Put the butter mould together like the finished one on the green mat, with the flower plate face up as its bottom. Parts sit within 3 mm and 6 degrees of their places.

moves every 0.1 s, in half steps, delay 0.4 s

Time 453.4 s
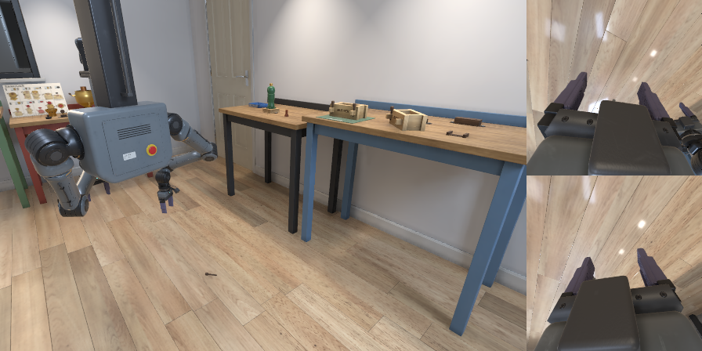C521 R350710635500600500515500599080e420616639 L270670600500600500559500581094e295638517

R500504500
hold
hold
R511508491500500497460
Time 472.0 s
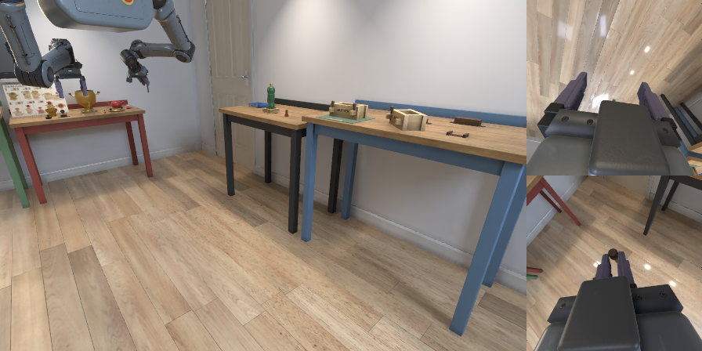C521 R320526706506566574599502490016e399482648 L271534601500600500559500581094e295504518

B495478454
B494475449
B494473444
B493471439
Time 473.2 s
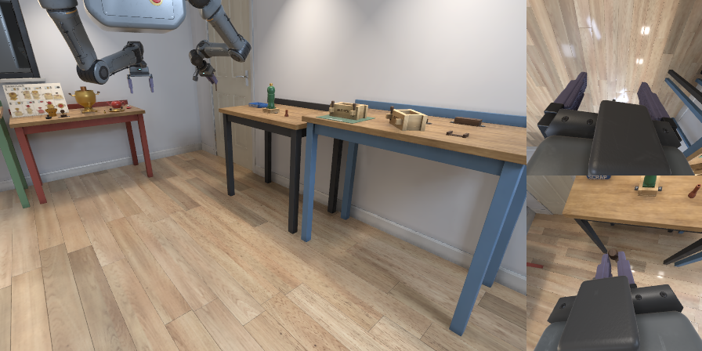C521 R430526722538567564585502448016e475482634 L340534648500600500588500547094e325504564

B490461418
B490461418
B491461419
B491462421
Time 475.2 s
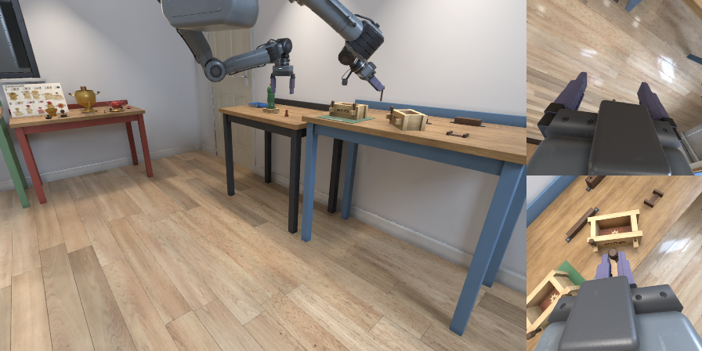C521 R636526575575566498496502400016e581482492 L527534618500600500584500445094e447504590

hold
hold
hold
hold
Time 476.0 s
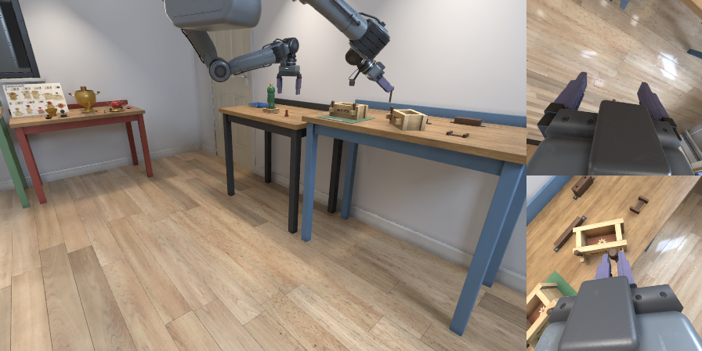C521 R639526568575566495492502400016e581482488 L532534614500600500582500443094e450504589

R539536490500502500500
R540538488
R535534488
R527530492
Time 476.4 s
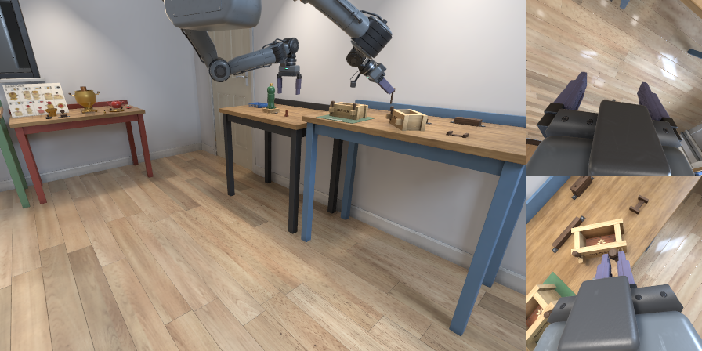C521 R641528567575566495492501400016e583479488 L532534614500600500582500443094e450504589

R518526495
R511520499
R507514498
hold
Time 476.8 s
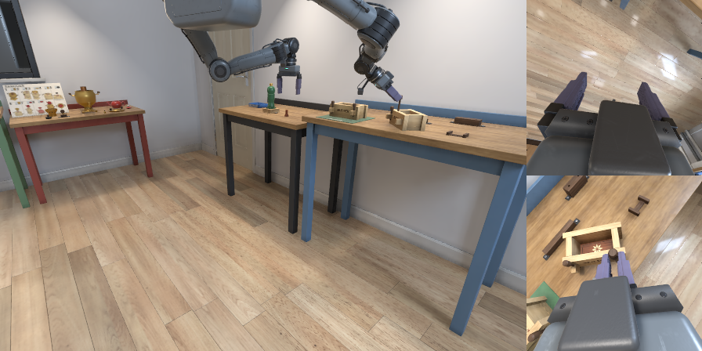C521 R649536565575566494491501400016e587474488 L532534614500600500582500443094e450504589

R500502500
hold
R500500500
hold
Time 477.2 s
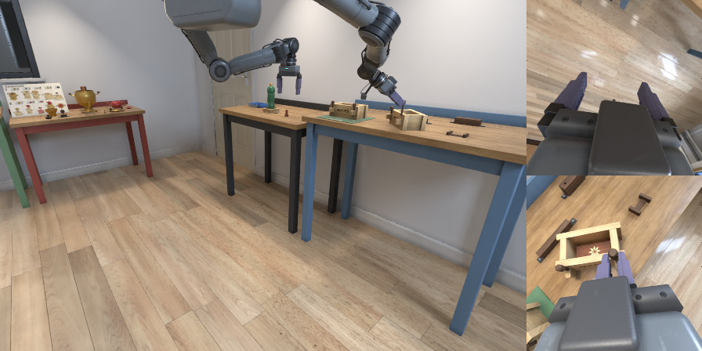C521 R652541564575566494491501400016e588473488 L532534614500600500582500443094e450504589

R503502500
R504506501
R503508503
R503506503
R501508501
R500508500
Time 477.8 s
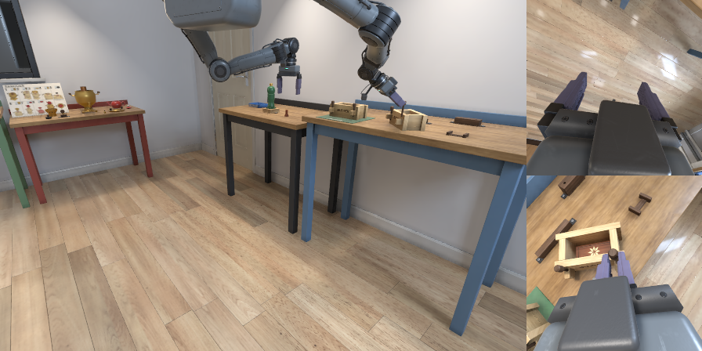C521 R653541564575566494491501400016e588473488 L532534614500600500582500443094e450504589

R500508500
R500508500
hold
hold
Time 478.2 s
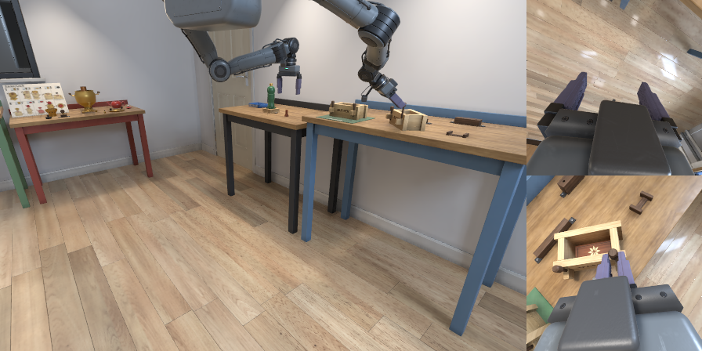C521 R653543564575566494491501400016e588473489 L532534614500600500582500443094e450504589

hold
R500506500
R500508500501500501500
R499510499
hold
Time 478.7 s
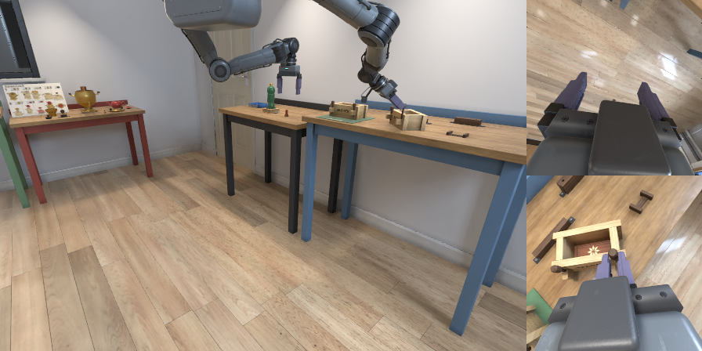C521 R653544564575566494491501400016e587473490 L532534614500600500582500443094e450504589

R497512500
R497514500
R496516499
R496518499
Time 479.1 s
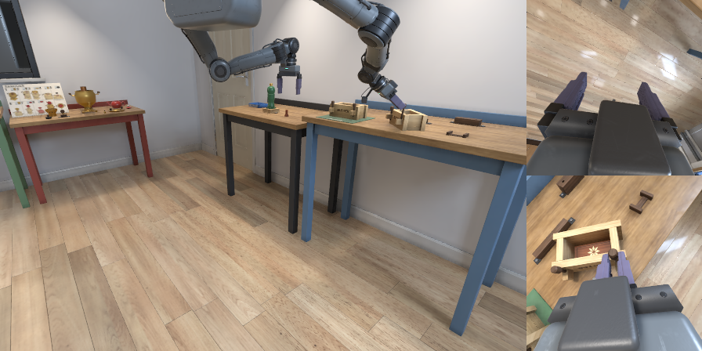C521 R653544564575566494491502400016e587473490 L532534614500600500582500443094e450504589

R496520499
R496520499
R496520499
R497500500500500500500
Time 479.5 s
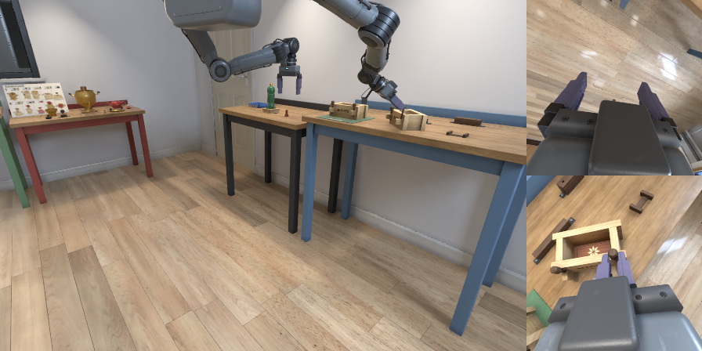C521 R653545564575565494491502400016e587473490 L532534614500600500582500443094e450504589

hold
R500498500500500503500
R501498499
hold
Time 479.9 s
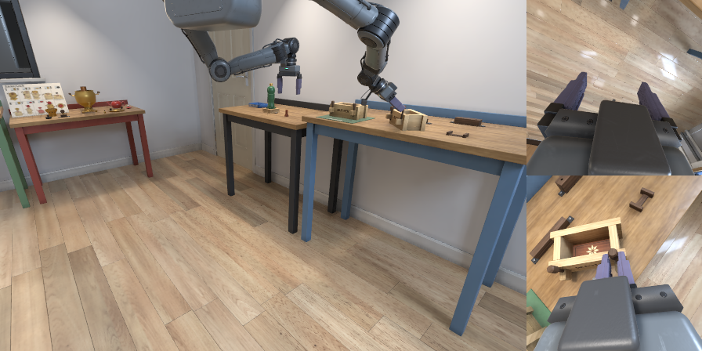C521 R653546564576565494491502400016e587473490 L532534614500600500582500443094e450504589

hold
hold
R500500500
R500502500500500500511
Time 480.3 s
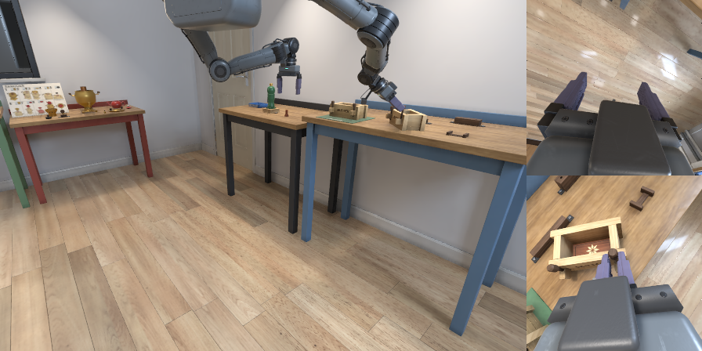C521 R653546564575566495491502400016e587474490 L532534614500600500582500443094e450504589

hold
hold
hold
hold
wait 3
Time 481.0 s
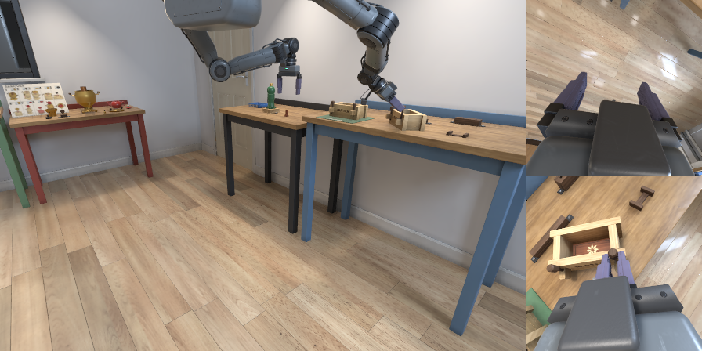C521 R653546564575566495491502400026e587474490 L532534614500600500582500443094e450504589

R501486499
R504474498
R508466500
R510462501
R513476498
R515494498
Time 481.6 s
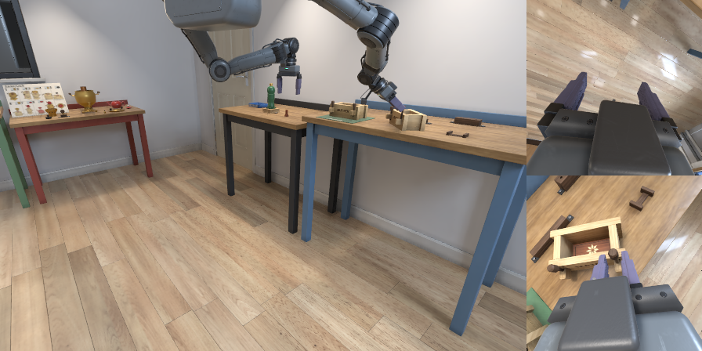C521 R653545564575566495491502400027e587473490 L532534614500600500582500443094e450504589

hold
hold
R500500500
R500500500500500500473
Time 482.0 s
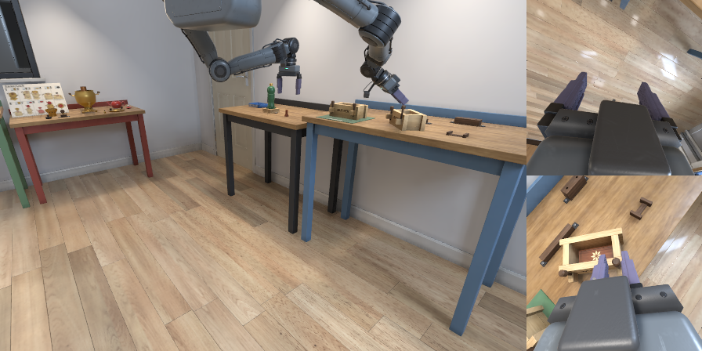C521 R655538564575566495491502400027e588472488 L532534614500600500582500443094e450504589

hold
hold
hold
hold
hold
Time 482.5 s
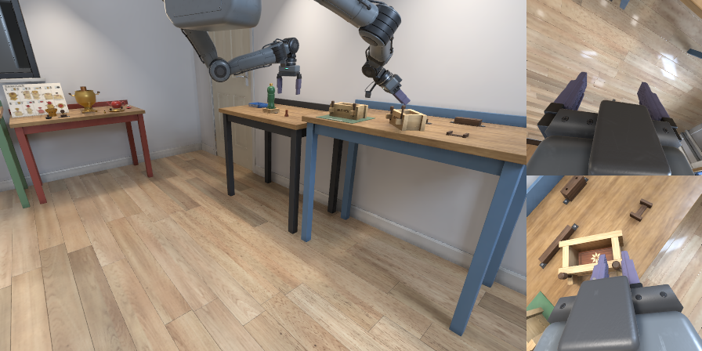C521 R657539564575566495491502400027e588472488 L532534614500600500582500443094e450504589

hold
hold
R500502500
R500508500
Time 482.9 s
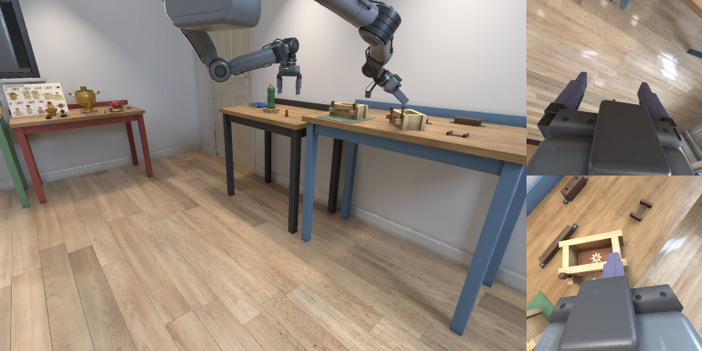C521 R656539564575566495491502400000e588472489 L532534614500600500582500443094e450504589

R500512500
R500514500
R499518499
R494522497
R494522497
hold
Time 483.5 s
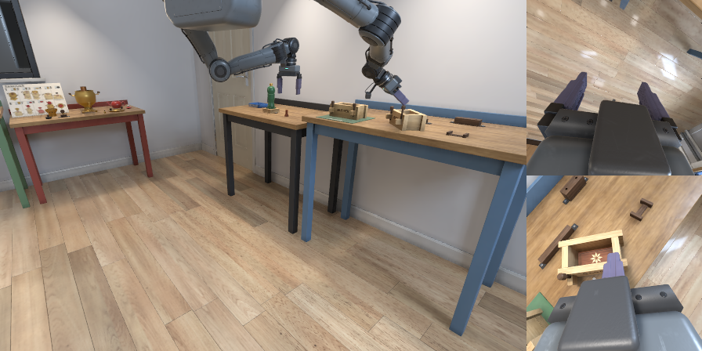C521 R657540564575566495491502400000e588472489 L532534615500600500582500443094e450504589

hold
hold
R496516496
R494520495
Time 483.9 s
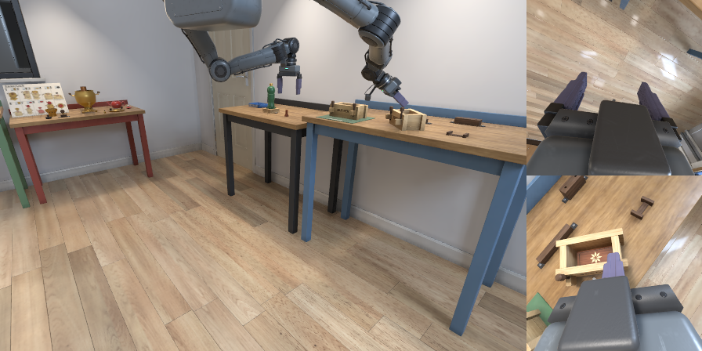C521 R657542564575566495491503400000e588473489 L532534615500600500582500443094e450504589

R493524493
R494526495
R496526496
R494524497
R494522497
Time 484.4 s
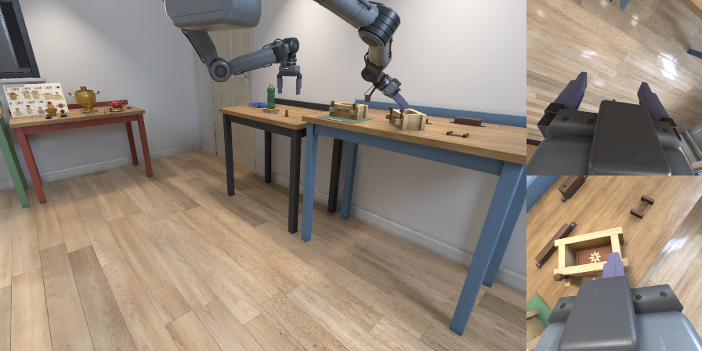C521 R657543564575566495491503400000e587473489 L532534615500600500582500443094e450504589

R496524496
hold
R490524493
hold
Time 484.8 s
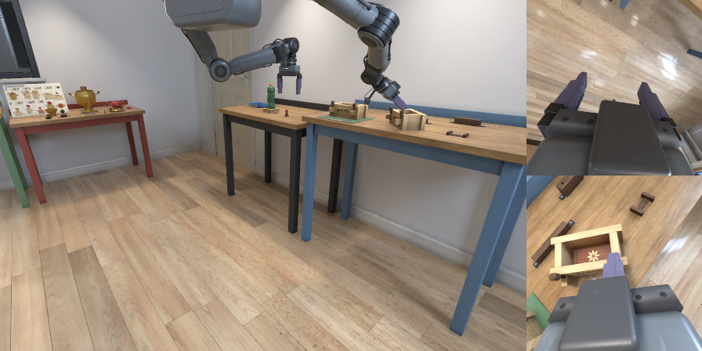C521 R657545564575566495491503400000e587473490 L532534615500600500582500443094e450504589

hold
R493510493
R491492495
R489468498
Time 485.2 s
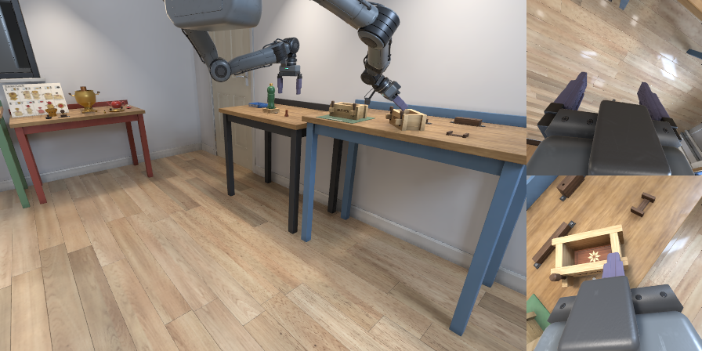C521 R657545564576565495490503401000e587473490 L532534615500600500582500443094e450504589

R485442502
R465434503
R446436505500500500540e487518488
R446444505500500500540e480528498
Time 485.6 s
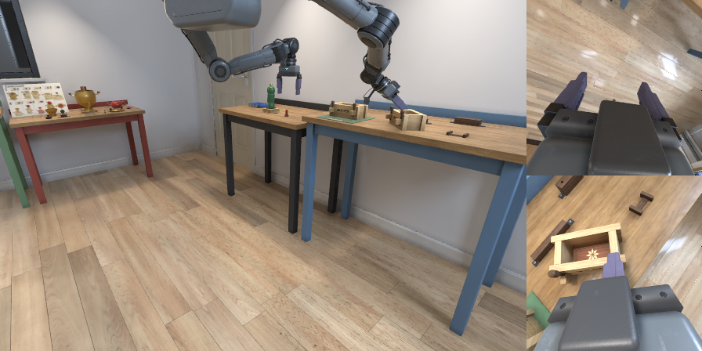C521 R655542564575566495491502400000e587473488 L531534614500600500582500443094e450504589

R458452505499500499540e475536504
R473468503497500500540e478532507
R483482501500502500540
R492492500500502500540
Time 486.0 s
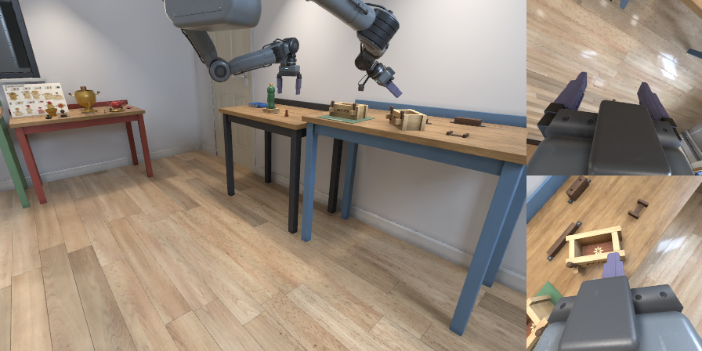C521 R645528565575566495491503400000e584477485 L532534614500600500582500443094e450504589

R497500500500500500540
R500502500500500500538
hold
hold
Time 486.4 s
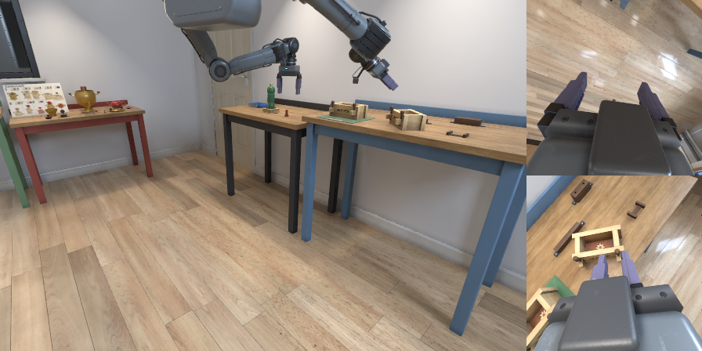C521 R641523565575566495491502400035e581481486 L532534614500600500582500443094e450504589

hold
hold
hold
hold
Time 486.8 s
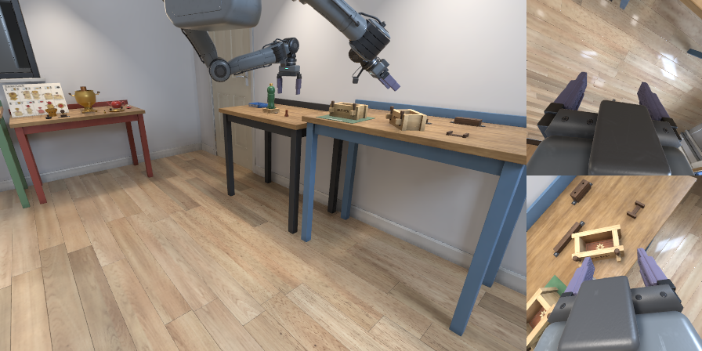C521 R641523565575566495491502400080e581482486 L532534614500600500582500443094e450504589

hold
hold
hold
hold
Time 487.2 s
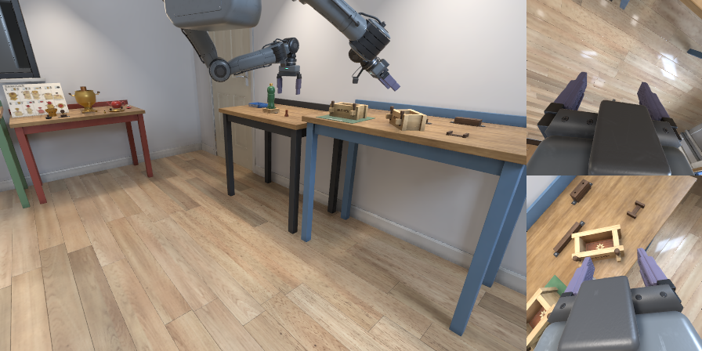C521 R641523565575566495491502400080e581482486 L532534614500600500582500443094e450504589

hold
hold
hold
hold
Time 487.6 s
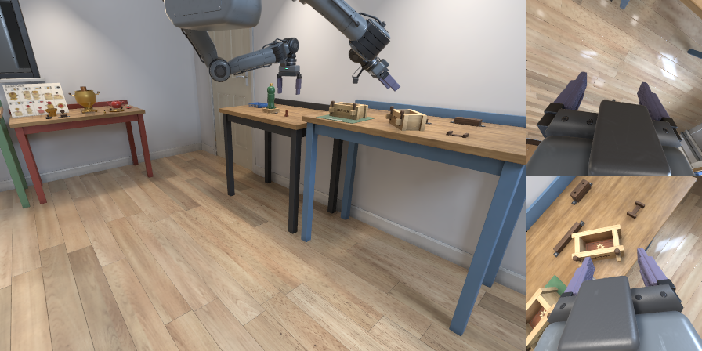C521 R641523565575566495491502400080e581482486 L532534614500600500582500443094e450504589

done
